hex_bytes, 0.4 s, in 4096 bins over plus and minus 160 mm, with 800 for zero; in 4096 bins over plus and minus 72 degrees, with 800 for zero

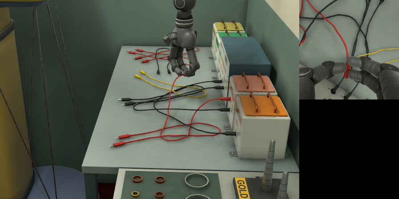R 122 581 1443, 2 100 1, -50 1 86, 1, tips 0 -17 159, 15 5 162, -15 8 161. Base. Camera 682, 0 43 90, 100 0 0

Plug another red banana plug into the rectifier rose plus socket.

43B7E08F88257C2ABDFFF80081E7E28007E57ED8007E77EE800800800
